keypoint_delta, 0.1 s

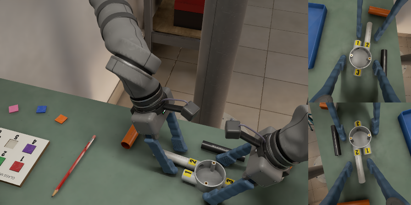R 43 613 422, 32 93 -14, -40 0 -91, 46. L 134 612 367, -47 86 20, 38 0 92, 85. Camera 634, 0 72 69, 100 0 0

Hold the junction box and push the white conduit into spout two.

R499493501502500504498500496 L502493499
